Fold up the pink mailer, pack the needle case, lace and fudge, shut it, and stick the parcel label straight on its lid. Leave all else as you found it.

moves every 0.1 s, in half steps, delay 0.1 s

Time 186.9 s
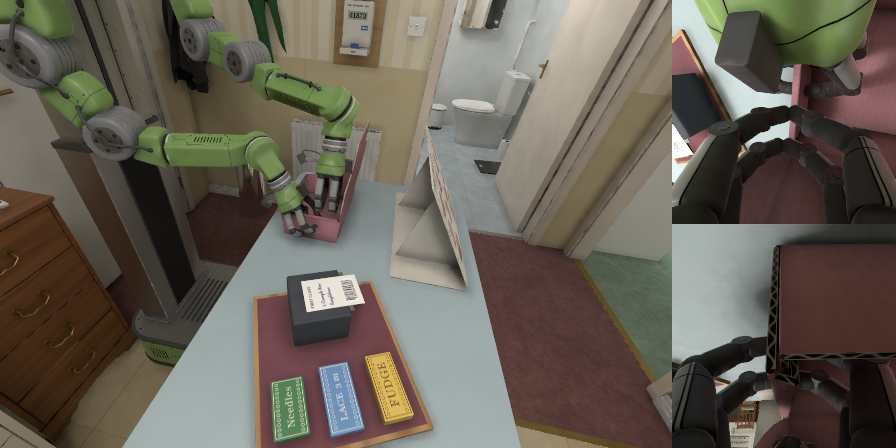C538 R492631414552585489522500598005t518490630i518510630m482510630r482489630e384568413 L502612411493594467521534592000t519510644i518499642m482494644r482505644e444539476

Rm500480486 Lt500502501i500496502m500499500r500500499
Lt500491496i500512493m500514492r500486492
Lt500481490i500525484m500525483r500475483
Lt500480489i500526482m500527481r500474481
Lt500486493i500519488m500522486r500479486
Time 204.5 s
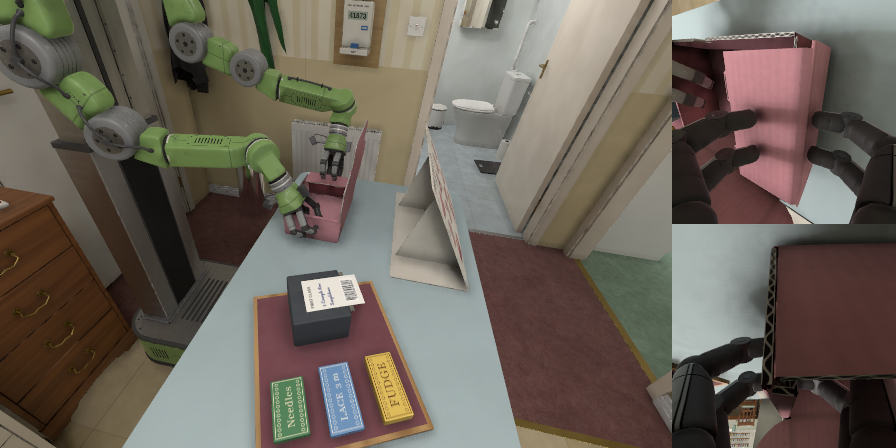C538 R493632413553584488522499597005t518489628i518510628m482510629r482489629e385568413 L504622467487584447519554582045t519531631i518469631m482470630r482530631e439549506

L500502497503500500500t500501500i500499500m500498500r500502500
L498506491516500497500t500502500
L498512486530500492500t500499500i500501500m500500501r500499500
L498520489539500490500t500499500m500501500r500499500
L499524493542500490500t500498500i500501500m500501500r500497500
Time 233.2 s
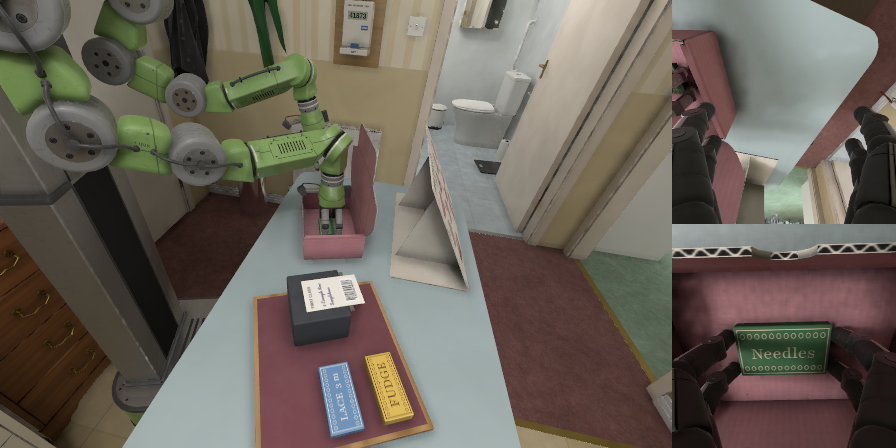C538 R504635422500600500491500600090t518446647i518552647m482552647r482447646e437564384 L496604477526596502491500600126t519574646i518426647m482426647r482574647e405560464

Rt500496500i500508500m500508500r500493500
Ri500508500m500505500r500493500
Rm500501500 L499498498
Rm500499500
Rr500501500
Ri500500499r500502500
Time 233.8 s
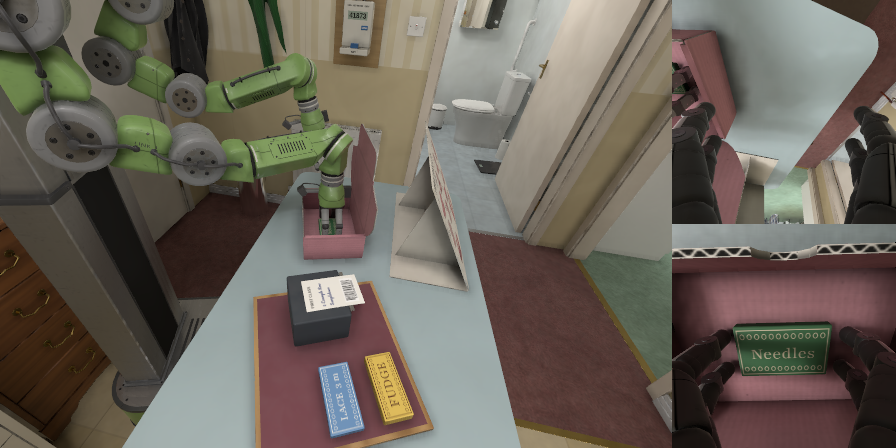C538 R504635422500600500491500600103t518442647i518561646m482559647r482440647e437564384 L496604477526596502491500600126t519574646i518426647m482426647r482574647e405560464

Ri500500501r500501500
Rt500505500i500493501m500493501r500507501
Rt500510501i500486502m500486502r500514502
Rt500513500i500479501m500480501r500520501
R496486498t500496499i500502499m500504499r500498499 Lt500493500i500505500m500505500r500495500
R496462498t500492499m500509498r500493498 Lt500488500i500511500m500511500r500489500
R500436500t500491499i500508498m500510498r500492498 Lt500488500i500511500m500511500r500488500
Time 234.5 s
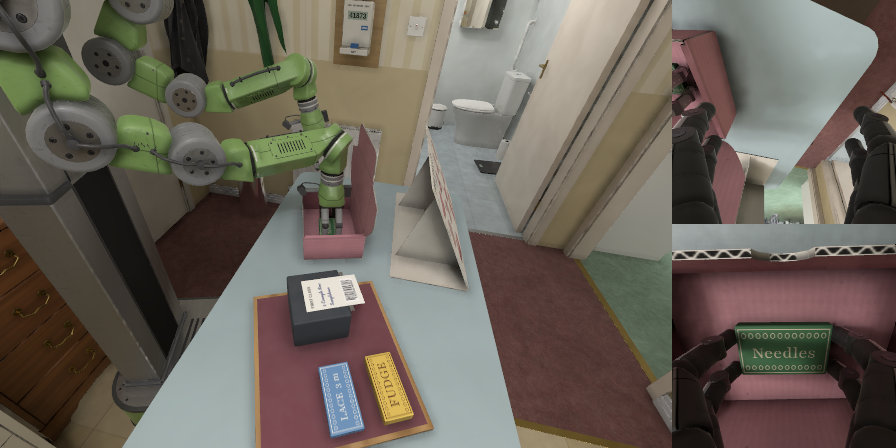C538 R504633422500600500491500600091t518446647i518553647m482553647r482447647e437563383 L496604477526596502491500600125t519570647i518430647m482430647r482571647e405560464

R500428500t500497500i500504499m500504499r500496500 Lt500490500i500510499m500511499r500489499
R499420493t500497500i500504500m500503500r500496500 Lt500494500i500511499m500511499r500489499
R498404483t500493500i500508500m500508500r500492500 Lt500495500i500511500m500511500r500489500
R502412453500498500500t500490500i500513500m500513500r500487500 Lt500496500i500512500m500512500r500488500
R503450412498496501500t500489500i500511500 Lt500494500i500513500m500513500r500487500
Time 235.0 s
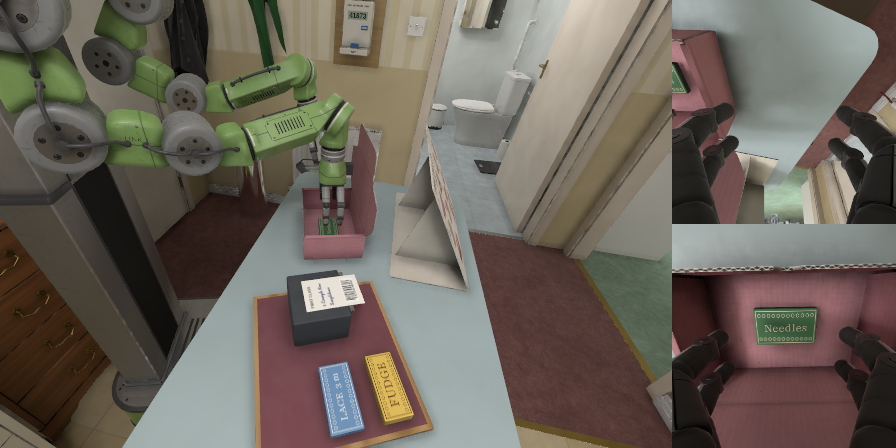C538 R504615421501600500491500600108t518438646i518562646m482562646r482438646e436558383 L496604477526596502491500600095t519557647i518446646m482446646r482554646e405560464

R503486385 Lt500492500i500512500m500512500r500488500
R505498376500496503500 Lt500491500i500512500m500512500r500488500
R505502373 Lt500491500i500512500m500512500r500488500
R504504374498496501500 Lt500491500i500512500m500512500r500488500
R504504377 Lt500491500i500511500m500511500r500489500
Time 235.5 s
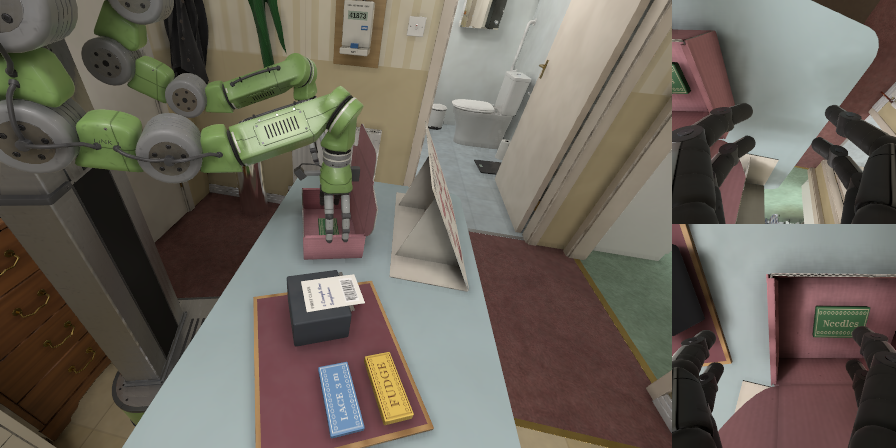C538 R506608391500600501487499599126t518427646i518573646m482573646r482427646e431558370 L496604477526596502491500600062t518544647i518466647m482466647r482534646e405560464

R504502377497496500500 Lt500489500i500505500m500505500r500495500
R504502377 Lt500488500i500504500m500504500r500496500
R504502377499496498500 Li500501500m500501500r500499500
R504502377 Lt500495499i500512498m500511498r500489498
R504502377497498500500 Lt500498500i500501500m500501500r500499500
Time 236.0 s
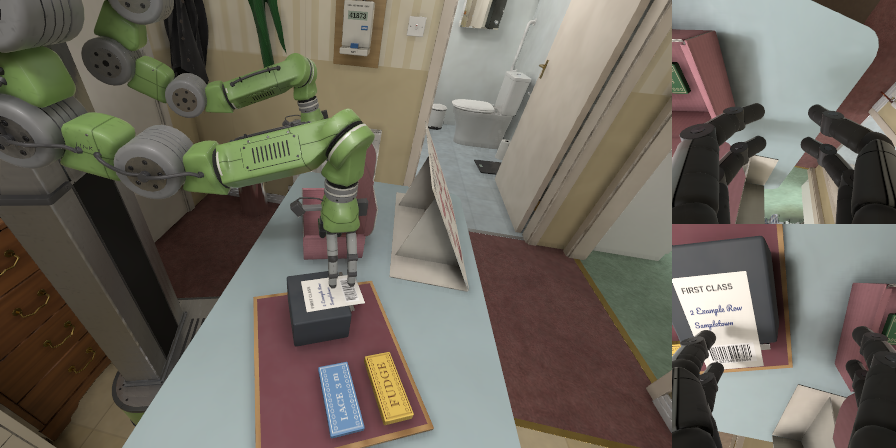C538 R507609362500600501484499599126t518427646i518573646m482573646r482427646e431559363 L496604477526596502491500600039t518529647i518474647m482474647r482526646e405560464

R504502377497498500500 Lt500495499i500505499m500505499r500495499
R504502377497496500500 Lt500498500i500496501m500496501r500504501
R504502377
R505500378499496498500 Lr500504501
R505500378 Li500498500
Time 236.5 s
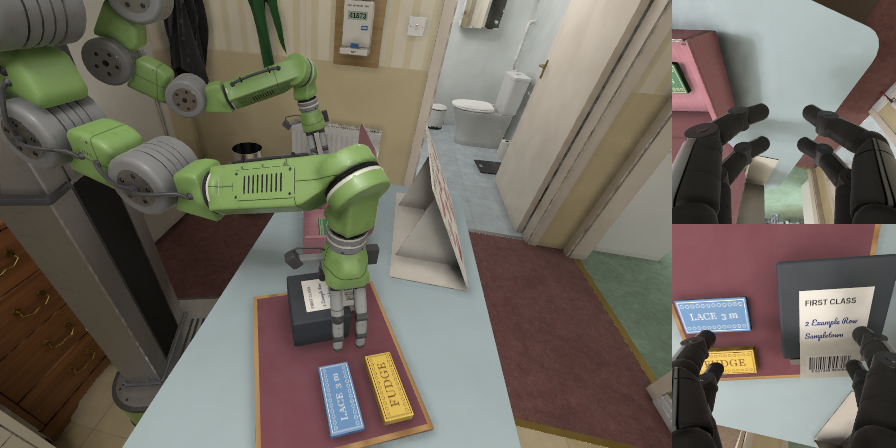C538 R509610327500600501481499598126t518427646i518573646m482573646r482427646e437559350 L496604477526596502491500600033t518525646i518476647m482476646r482524646e405560464

R505500378497496500500 Lm500499500
R503500404
R500498449
hold
hold
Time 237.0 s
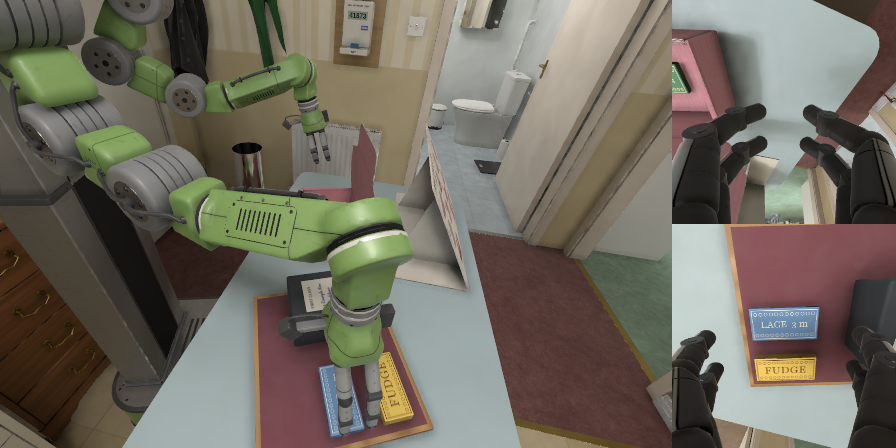C538 R510611305500600501479499598126t518427646i518573646m482573646r482427646e442557341 L496604477526596502491500600034t518525646i518475647m482475647r482525647e405560464

hold
hold
hold
R500500503
hold
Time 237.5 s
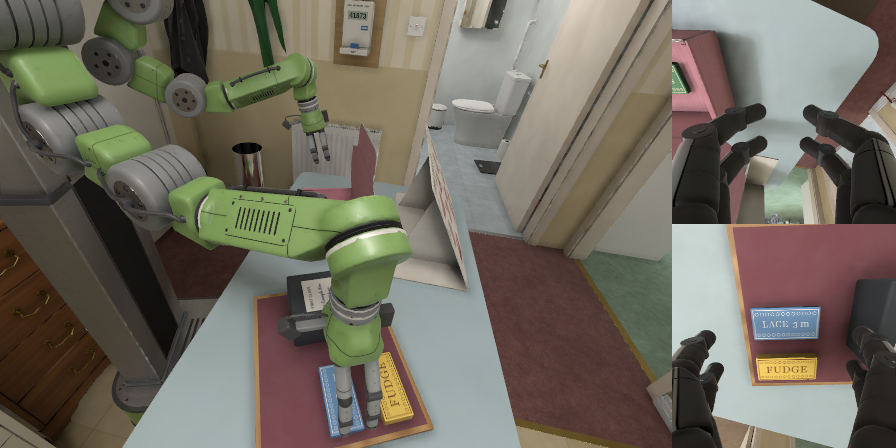C538 R510610305500600500479500598126t518427646i518573646m482573646r482427646e442557341 L496604477526596502491500600034t518525646i518475646m482475647r482525647e405560464

hold
hold
R497536503
R498574501
R497596503
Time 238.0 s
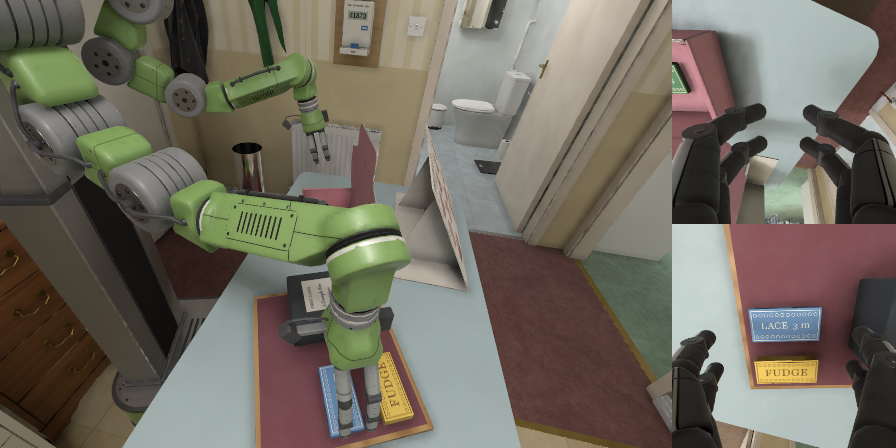C538 R510616306500600500479500598126t518427646i518573646m482573646r482427646e442558342 L496604477526596502491500600034t518525646i518475646m482475647r482525647e405560464

R498590501
R498568501
R498540501
R497516500
hold
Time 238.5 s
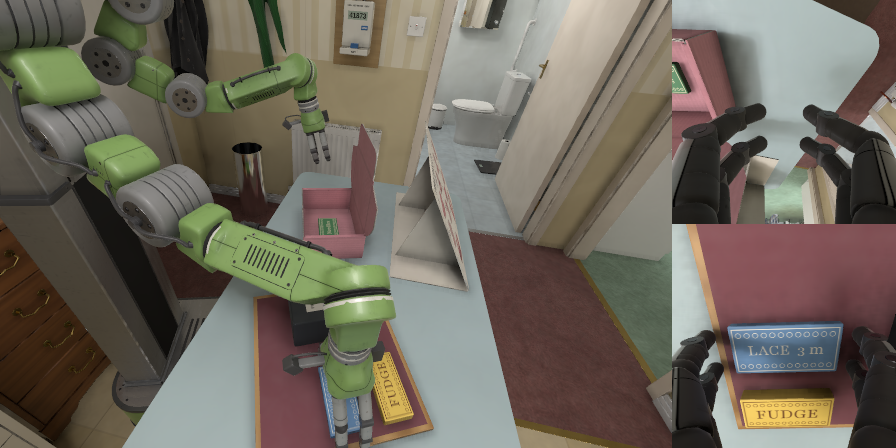C538 R510633306500600500479500598126t518427646i518573646m482573646r482427646e442565342 L496604477526596502491500600034t518525646i518475646m482475647r482525647e405560464

R498498501
Rt500504500i500497500m500496500r500504500
Rt500509500i500491500m500490500r500509500
Rt500512500i500488500m500487500r500513500
Rt500510500i500488500m500489500r500511500
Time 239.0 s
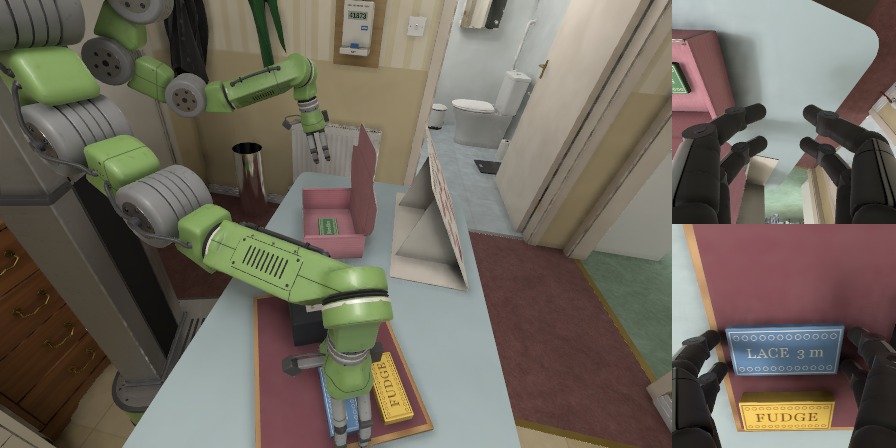C538 R510633306500600500479500598113t518436647i518564647m482563646r482436647e442565342 L496604477526596502491500600034t518525646i518475646m482475647r482525647e405560464

Rt500507500i500495500m500494500r500505500
Rt500498501i500497501m500495501r500504501
Rt500502502i500488502m500486502r500513502
Rt500509502i500479502m500478502r500522502
Rt500513502i500478502m500476502r500526502
hold
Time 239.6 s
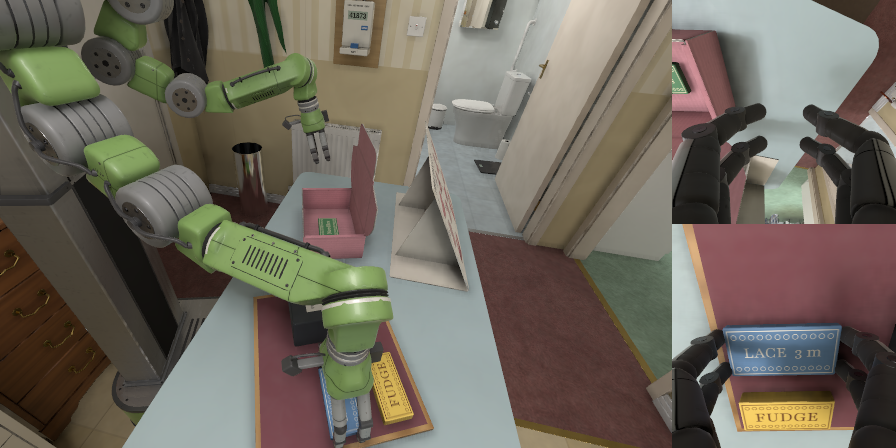C538 R510633306500600500479500598105t518438648i518559647m482559647r482438646e442565342 L496604477526596502491500600034t518525646i518475646m482475647r482525647e405560464

hold
R498464501m500478501
R498430501
R498402501
R495398507
R496410538501502502500
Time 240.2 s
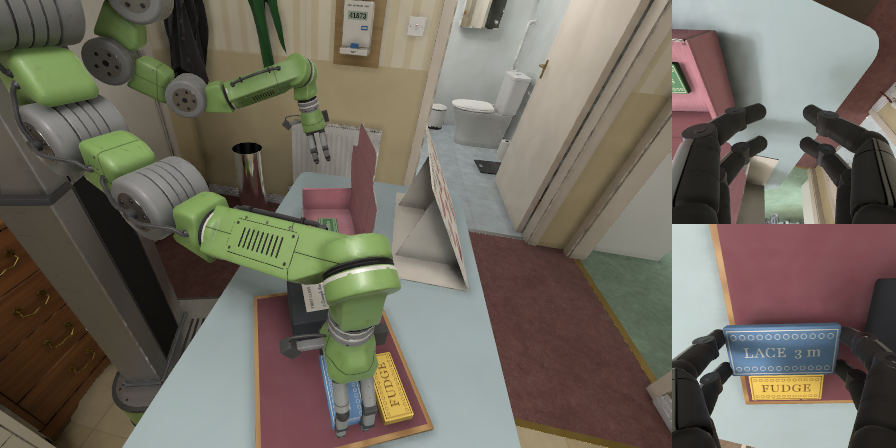C538 R510616306501600499479501598105t518438648i518559647m482559647r482438646e441560342 L496604477526596502491500600034t518525646i518475647m482475647r482525647e405560464

R494436575501504502500
R493468607
R493488626501502502500
R492498633501504502500
R492500633
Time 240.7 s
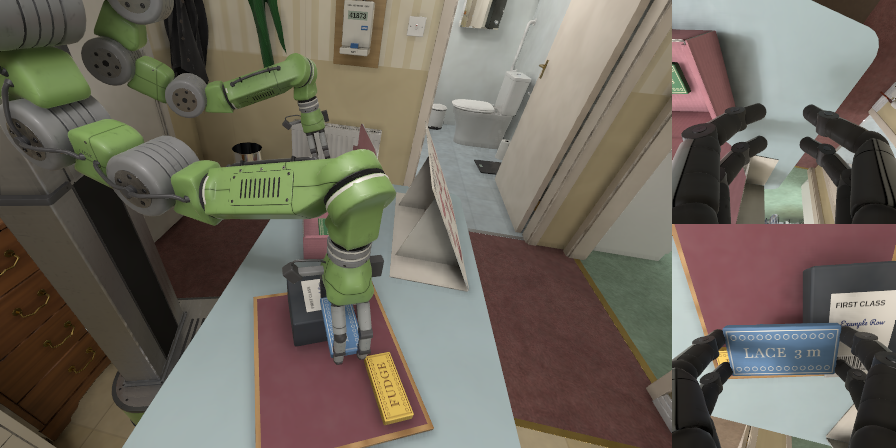C538 R509608328501600499482501598105t518438648i518559647m482559647r482438646e437558351 L496604477526596502491500600034t518525646i518475646m482475647r482525647e405560464

R492500633503504500500
R493500631503504500500
R492500630501504502500
R492500633501504502500
R492500633
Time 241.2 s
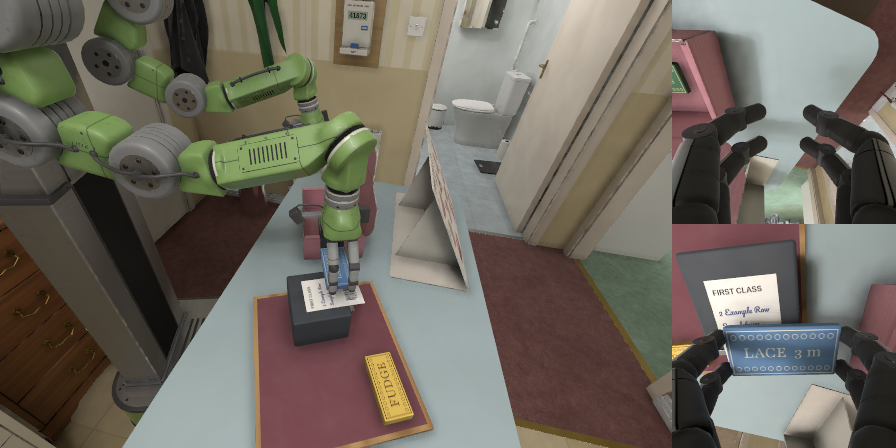C538 R507608362500600499485501599105t518438648i518559647m482559647r482438646e431558362 L496604477526596502491500600034t518525646i518475646m482475647r482525647e405560464

R492500633503504500500
R492502633
R492500633503504500500
R492500630
R492500630503504500500
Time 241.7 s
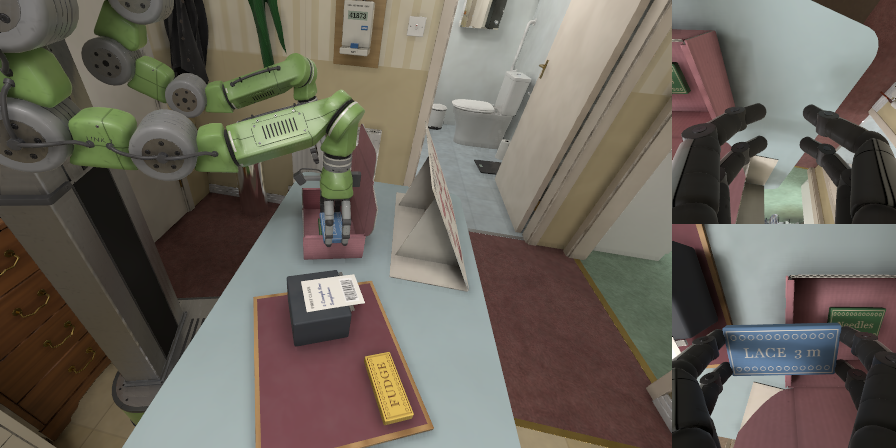C538 R506609395500600499489501599105t518438648i518559647m482559647r482438646e432555372 L496604477526596502491500600034t518525646i518475646m482475647r482525647e405560464

R493500631502504499500
R492498624502504499500
R492498579
R495498531
hold
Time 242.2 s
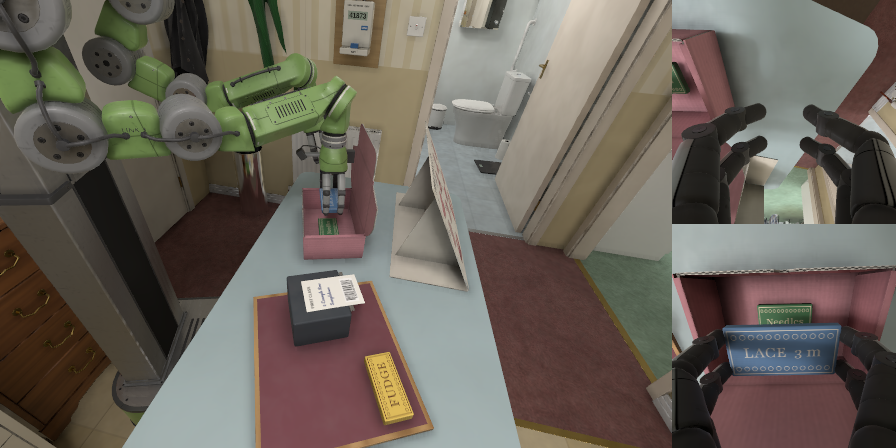C538 R504609422500600499491501600105t518438648i518559647m482559647r482438646e437551384 L496604477526596502491500600034t518525646i518475647m482475647r482525647e405560464

hold
hold
hold
R500500497
R499500496
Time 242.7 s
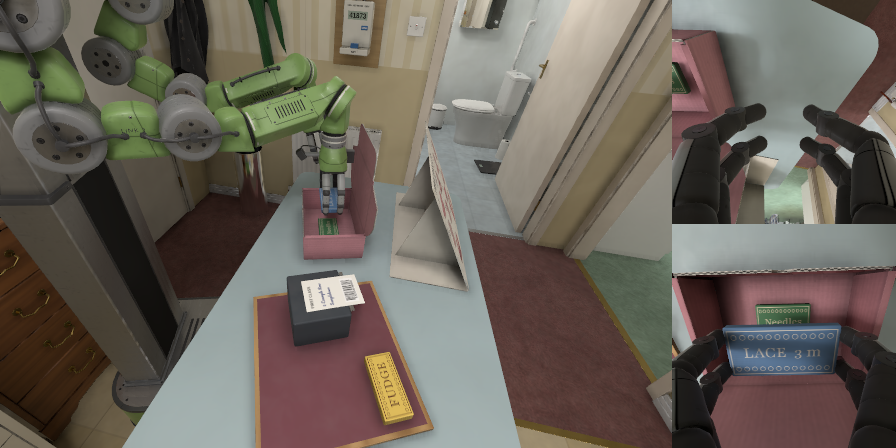C538 R504609422500600500491500600105t518438648i518559647m482559647r482438646e437552384 L496604477526596502491500600034t518525646i518475646m482475647r482525647e405560464

hold
hold
hold
R499536498
R500574500
